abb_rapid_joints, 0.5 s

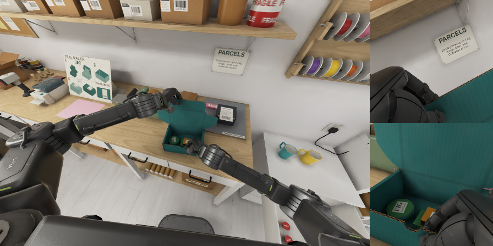R joints 29 30 -65 116 9 -60 91, 445 29 926, 4 57 -82, 100 -7 0, 0, tips 13 34 104, 17 44 105, 4 45 105, -11 45 102, -23 45 92. L joints 64 49 -70 118 22 -49 78, 575 77 1120, 39 -42 -82, -88 10 -47, 0, tips 15 -33 105, 21 -45 106, 4 -44 104, -11 -41 103, -23 -42 92. Torso joints 815. Base. Head 6 49. Camera 132 8 1483, 65 6 -75, 10 -100 0
T_ROB_R: MoveAbsJ [29.4,30.1,-64.7,115.9,8.7,-60.0,91.3], vmax, fine, tool0;
T_ROB_R: g_MoveTo 0.0;
T_ROB_R: Set_thumb [12.9,33.9,104.1];
T_ROB_R: Set_index [17.4,44.3,104.9];
T_ROB_R: Set_middle [3.7,44.9,104.8];
T_ROB_R: Set_ring [-10.9,44.7,102.3];
T_ROB_R: Set_little [-23.1,44.7,91.9];
T_ROB_L: MoveAbsJ [64.0,48.7,-70.4,117.8,22.3,-48.6,78.3], vmax, fine, tool0;
T_ROB_L: g_MoveTo 0.0;
T_ROB_L: Set_thumb [14.5,-33.4,104.6];
T_ROB_L: Set_index [20.5,-45.0,105.8];
T_ROB_L: Set_middle [3.6,-43.6,104.2];
T_ROB_L: Set_ring [-11.1,-40.6,102.5];
T_ROB_L: Set_little [-23.0,-41.6,91.8];
Set_torso [815.5];
Set_base [0.0,0.0,0.0];
Set_head [5.6,48.7];

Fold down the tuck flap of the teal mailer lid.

T_ROB_R: MoveAbsJ [29.5,30.0,-64.7,115.7,8.8,-60.0,91.4], vmax, fine, tool0;
T_ROB_R: Set_thumb [14.8,53.5,95.7];
T_ROB_R: Set_index [16.4,34.3,100.9];
T_ROB_R: Set_middle [4.0,40.6,102.7];
T_ROB_R: Set_ring [-10.3,41.5,101.0];
T_ROB_R: Set_little [-23.4,43.6,91.4];
T_ROB_L: MoveAbsJ [40.6,50.0,-62.8,123.3,-26.8,-40.4,96.4], vmax, fine, tool0;
T_ROB_L: Set_thumb [14.1,-54.5,95.5];
T_ROB_L: Set_index [16.7,-32.1,100.5];
T_ROB_L: Set_middle [3.7,-41.2,103.1];
T_ROB_L: Set_ring [-10.2,-37.1,100.9];
T_ROB_L: Set_little [-22.5,-40.5,91.5];
